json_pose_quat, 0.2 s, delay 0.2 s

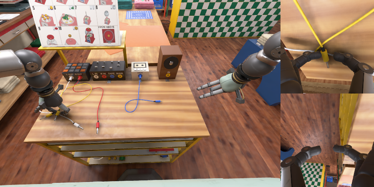R 503 -416 100, 31 -12 -94, 1 99 -12, 25, tips 0 -22 128, 23 102 129, 0 20 131, -23 102 129. L 453 424 8, -9 14 -99, -20 -97 -12, 24, tips 0 22 129, 23 -101 131, 0 -20 131, -23 -102 129. Base. Camera 131 -2 543, 64 -1 -77, -2 -100 0
{"right": {"position": [0.503, -0.416, 0.100], "rotation": [0.157, -0.004, 0.986, -0.061], "gripper": 0.025, "thumb": [0.000, -0.022, 0.128], "index": [0.023, 0.102, 0.129], "middle": [0.000, 0.020, 0.131], "ring": [-0.023, 0.102, 0.129]}, "left": {"position": [0.453, 0.424, 0.008], "rotation": [0.064, -0.992, 0.097, 0.054], "gripper": 0.024, "thumb": [0.000, 0.022, 0.129], "index": [0.023, -0.101, 0.131], "middle": [0.000, -0.020, 0.131], "ring": [-0.023, -0.102, 0.129]}, "base": [0.000, 0.000, 0.000]}

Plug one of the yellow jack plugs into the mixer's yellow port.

{"right": {"thumb": [0.000, -0.023, 0.129], "middle": [0.000, 0.021, 0.131]}, "left": {"position": [0.452, 0.421, 0.004], "index": [0.023, -0.102, 0.130], "ring": [-0.023, -0.102, 0.130]}}
